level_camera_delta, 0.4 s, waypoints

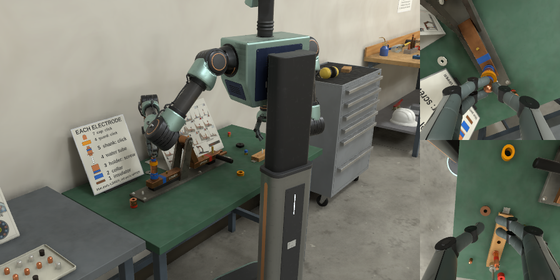R 269 792 2079, 0 100 0, -90 0 44, 19, tips 0 -18 146, 12 18 147, -12 17 147. L -254 758 1795, 1 100 1, 32 0 -95, 2, tips 0 10 145, 12 -9 145, -12 -9 145. Base. Camera 940, 0 36 93, 100 1 0

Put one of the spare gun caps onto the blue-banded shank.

R498500501500500500499t500500500i500501500m500500500 L500495499499500499498t500482491i500513495m500512496 B500500500
